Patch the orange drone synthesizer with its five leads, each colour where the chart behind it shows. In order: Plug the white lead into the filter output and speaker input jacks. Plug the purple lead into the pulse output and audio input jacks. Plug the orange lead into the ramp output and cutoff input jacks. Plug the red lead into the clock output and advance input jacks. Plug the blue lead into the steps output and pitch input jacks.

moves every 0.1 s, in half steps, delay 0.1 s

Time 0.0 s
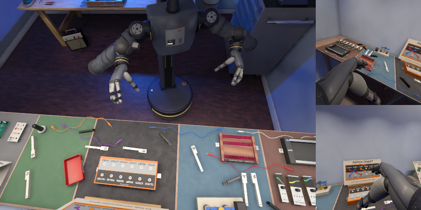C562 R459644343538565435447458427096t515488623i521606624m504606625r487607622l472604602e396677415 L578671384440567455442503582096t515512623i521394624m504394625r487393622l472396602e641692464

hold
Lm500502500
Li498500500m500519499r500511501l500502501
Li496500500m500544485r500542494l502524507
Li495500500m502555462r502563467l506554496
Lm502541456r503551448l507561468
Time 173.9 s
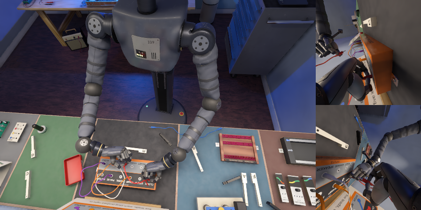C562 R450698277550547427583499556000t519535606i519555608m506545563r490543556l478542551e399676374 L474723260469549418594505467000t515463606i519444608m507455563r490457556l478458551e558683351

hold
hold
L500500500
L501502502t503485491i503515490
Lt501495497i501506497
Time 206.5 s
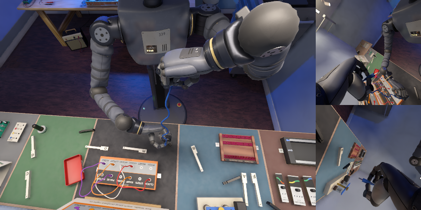C562 R499678295553534423581504558000t518535606i519556607m506544572r490540564l479539558e405681372 L503585313478597489593517466000t518465606i519445608m507455562r490457556l478458551e575600340

Rm500500497r500500497l501500498
Rt501507497i501494498m500500497r500500497l500500498
Rt501508497i501493497m500500497r500500497l500500498 L500502500
R493504498501502502500 L499520493496500501500
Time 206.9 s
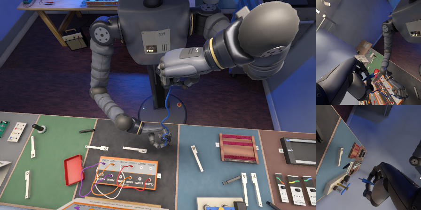C562 R499678295553534423581504558000t518535606i519555607m506544568r490540561l479539555e405681372 L503585313478597489593517466000t518465606i519445608m507455562r490457556l478458551e575600340

R483508495503506500500m500500497r500501497l500501498 L499546483493500503500
R474514490504510499500 L497574471485502507500
R470518488504512499500m500500497l500501498e492500509 L497592464481500508500e529572510
R470518488504514499500e491504520 L497600461478500510500e533578515
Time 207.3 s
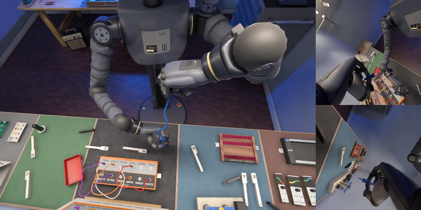C562 R496680294550536421584503555000t518535606i519555608m507544565r490541558l479540553e403681374 L503594309475596484592518465000t518465606i519445608m507455562r490457556l478458551e577608340

R471518490503514500500m500501498r499501499l500501499 L497602461476500512500
R472516491503514500500 L495604463473498511500
R472516491504516499500 L494604464473496511500
R474516490504516499500r500502499 L494604464472496510500
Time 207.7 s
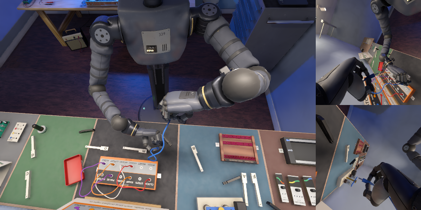C562 R489684291542538418589501546000t518535606i519555608m507545563r490542556l478541551e401682378 L501616300468589467591518462000t518465606i519445608m507455562r490457556l478458551e583625344

R477516490506514501500 L494604464474496509500
R477514490506514501500 L494604464472496507500
R475514492504516499500 L493604462472494507500e509566536
R475514492504516499500 L491604464473492504500
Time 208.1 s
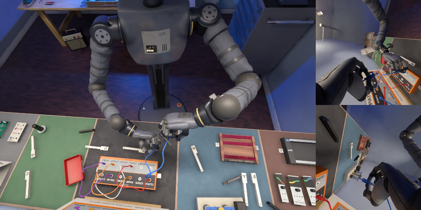C562 R483687289533541415593500536000t518535606i519555608m507545562r490543556l478542551e400683381 L500638291464578449591517461000t518465606i519445608m507455562r490457556l478458551e586643351

R475514492504514499500 L491604464474490503500t499494497
R474516490504514499500 L489604465476490502500t500492496i502509494
R474518490504514502500 L487604464476490499500t500491496i502510494
R474518490504516502500 L487606464476492499500t500489495i502511493
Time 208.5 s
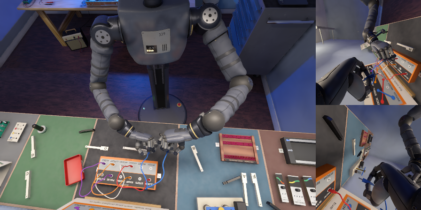C562 R477691287524544413597498525000t518535606i519555608m507545562r490543556l478542551e400684385 L498661282466566433593512465000t518465606i519445608m507455562r490457556l478458551e585656359

R474520490504516499500 L488606466477492498500t501488494i503513492
R477526490504514499500 L489604468479490496500t501487493i502514490
R477532490504514499500e514510517 L488604469481492495500i501513491
R482534494503510500500e514510517 L489596473485494497500
